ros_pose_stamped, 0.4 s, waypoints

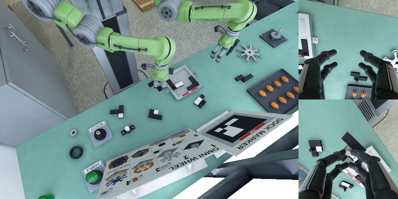R 400 92 895, -1 -1 -100, -77 64 0, 8, tips 18 -12 147, 18 12 147, -18 6 144, -18 -6 144. L 409 464 899, 0 0 -100, -16 99 0, 57, tips 18 37 147, 18 -37 147, -18 -36 147, -18 37 147. Base. Camera 759 -132 1589, -40 17 -90, 48 88 -5
right_pose: {position: {x: 0.3998, y: 0.0920, z: 0.8948}, orientation: {x: 0.427, y: -0.904, z: 0.002, w: 0.006}}
right_gripper: {position: 0.0080}
right_thumb: {thumb_x: 0.0184, thumb_y: -0.0119, thumb_z: 0.1467}
right_index: {index_x: 0.0184, index_y: 0.0121, index_z: 0.1465}
right_middle: {middle_x: -0.0184, middle_y: 0.0063, middle_z: 0.1441}
right_ring: {ring_x: -0.0184, ring_y: -0.0062, ring_z: 0.1441}
left_pose: {position: {x: 0.4092, y: 0.4642, z: 0.8992}, orientation: {x: 0.080, y: -0.997, z: -0.002, w: 0.000}}
left_gripper: {position: 0.0574}
left_thumb: {thumb_x: 0.0184, thumb_y: 0.0365, thumb_z: 0.1469}
left_index: {index_x: 0.0184, index_y: -0.0369, index_z: 0.1468}
left_middle: {middle_x: -0.0184, middle_y: -0.0365, middle_z: 0.1466}
left_ring: {ring_x: -0.0184, ring_y: 0.0365, ring_z: 0.1466}
base: {forward: 0.0000, left: 0.0000, turn_left: 0.000}

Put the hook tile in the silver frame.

right_pose: {position: {x: 0.3839, y: 0.1964, z: 0.8708}, orientation: {x: 0.390, y: -0.921, z: -0.004, w: 0.003}}
right_gripper: {position: 0.0000}
right_thumb: {thumb_x: 0.0184, thumb_y: -0.0032, thumb_z: 0.1430}
right_index: {index_x: 0.0184, index_y: 0.0011, index_z: 0.1416}
right_middle: {middle_x: -0.0184, middle_y: 0.0016, middle_z: 0.1420}
right_ring: {ring_x: -0.0184, ring_y: -0.0015, ring_z: 0.1420}
left_pose: {position: {x: 0.4095, y: 0.4643, z: 0.8996}, orientation: {x: 0.080, y: -0.997, z: -0.002, w: 0.000}}
left_gripper: {position: 0.0581}
left_thumb: {thumb_x: 0.0184, thumb_y: 0.0362, thumb_z: 0.1469}
left_index: {index_x: 0.0184, index_y: -0.0377, index_z: 0.1467}
left_middle: {middle_x: -0.0184, middle_y: -0.0361, middle_z: 0.1467}
left_ring: {ring_x: -0.0184, ring_y: 0.0357, ring_z: 0.1470}
base: {forward: 0.0000, left: 0.0004, turn_left: 0.000}
